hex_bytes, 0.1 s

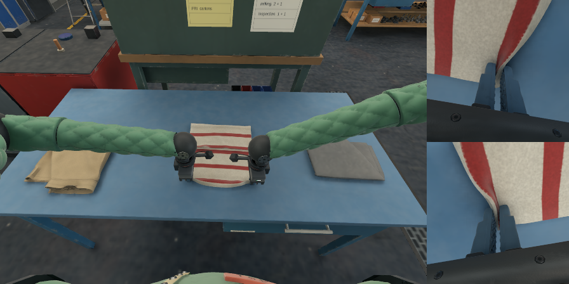R 154 706 383, 0 100 0, 1 0 100, 7. L -97 706 397, 0 100 0, -1 0 -100, 8. Base. Head 0 50. Camera 1521, 0 77 64, 100 0 0

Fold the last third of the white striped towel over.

80080B7F5800800800EDD8027EB800800800800ED0800800800800800
